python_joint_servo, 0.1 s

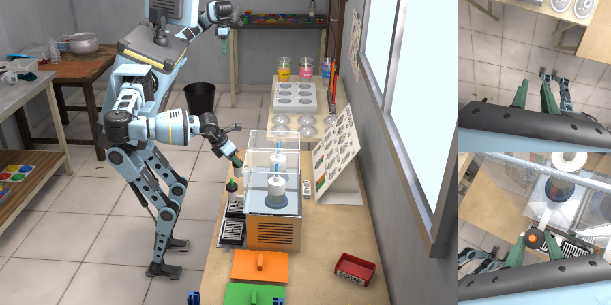R joints 112 89 -92 106 100 -58 -22, 477 -462 231, 41 29 -86, 58 -81 0, 39. L joints 143 70 -83 125 120 -111 62, 333 318 419, 0 0 -100, 0 -100 0, 25. Torso joints 434. Base. Camera 666 -1913 1109, -13 86 -50, 99 13 -3
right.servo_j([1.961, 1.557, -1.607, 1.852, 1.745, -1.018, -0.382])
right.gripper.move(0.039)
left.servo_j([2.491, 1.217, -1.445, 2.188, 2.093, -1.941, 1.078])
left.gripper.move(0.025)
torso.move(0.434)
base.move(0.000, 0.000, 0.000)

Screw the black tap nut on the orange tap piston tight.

right.servo_j([1.941, 1.579, -1.588, 1.977, 1.492, -0.990, 0.113])
right.gripper.move(0.033)
